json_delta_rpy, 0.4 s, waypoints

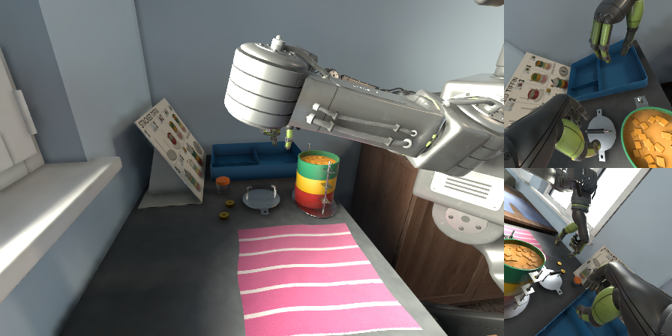R 518 39 203, 4 42 -91, 9 90 42, 34, tips 15 22 125, 21 72 125, 4 72 125, -12 72 122, -28 74 109. L 431 200 192, -14 2 -99, -98 15 14, 27, tips 15 -17 124, 15 -74 125, 6 -44 74, -10 -40 66, -22 -39 60. Base. Camera -31 707 420, 69 -59 -41, -65 -76 -1

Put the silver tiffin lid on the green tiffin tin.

{"right": {"position": {"x": 0.2, "y": 0.5, "z": -0.1}, "thumb": {"thumb_x": 0.1, "thumb_y": 0.4, "thumb_z": -0.4}, "index": {"index_x": 0.0, "index_y": -0.8, "index_z": 0.2}, "middle": {"middle_x": 0.0, "middle_y": -0.6, "middle_z": 0.1}, "ring": {"ring_x": 0.0, "ring_y": -0.1, "ring_z": 0.0}, "little": {"little_x": 0.0, "little_y": -0.2, "little_z": 0.0}}, "left": {"position": {"x": 17.2, "y": 35.1, "z": -57.5}, "rotation": {"roll": -1.1, "pitch": -6.4, "yaw": -23.0}, "grip": 0.01, "thumb": {"thumb_x": 1.2, "thumb_y": -22.6, "thumb_z": -4.4}, "index": {"index_x": 2.5, "index_y": 20.9, "index_z": -4.6}, "middle": {"middle_x": 0.0, "middle_y": 0.0, "middle_z": -2.8}, "ring": {"ring_x": 0.0, "ring_y": -1.2, "ring_z": -2.6}, "little": {"little_x": 0.5, "little_y": -0.3, "little_z": -2.9}}}
